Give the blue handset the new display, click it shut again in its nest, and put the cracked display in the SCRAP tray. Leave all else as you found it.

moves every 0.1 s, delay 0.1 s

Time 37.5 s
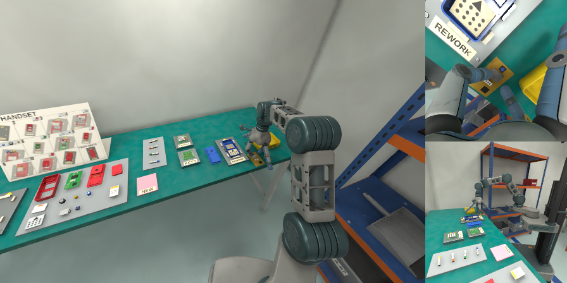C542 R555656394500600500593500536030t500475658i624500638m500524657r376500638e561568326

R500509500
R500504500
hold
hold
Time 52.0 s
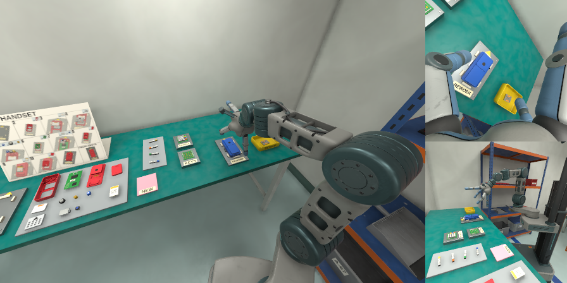C542 R525615394491575566594485530119t500431658i624500638m500569657r376500638e562553288

done
